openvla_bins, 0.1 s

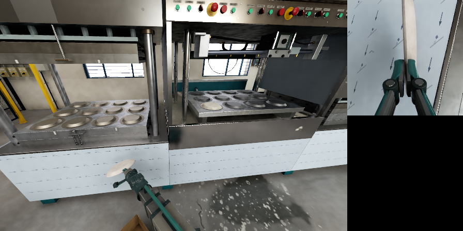R -356 408 848, -62 11 78, -32 -94 -12, 2. Base. Camera 1421, 0 -90 -43

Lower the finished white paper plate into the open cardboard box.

131 145 138 127 126 125 0 128 128 128
